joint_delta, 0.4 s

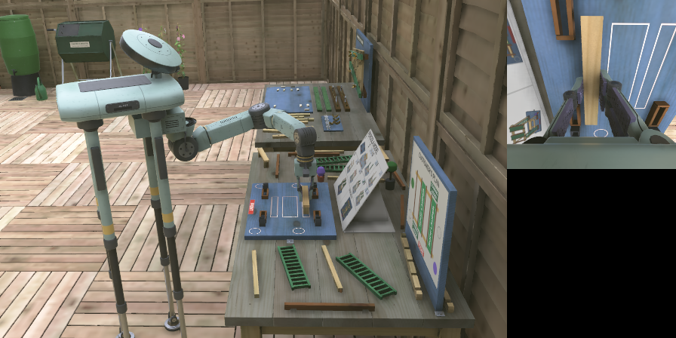R joints -1 104 89 91 76 91 24, 612 -386 69, 0 0 -100, -91 41 0, 23. Torso joints 616. Base. Camera -194 -2021 962, 31 86 -39, 93 -36 -4

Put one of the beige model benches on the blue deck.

R499496504503504495499477 B500500500
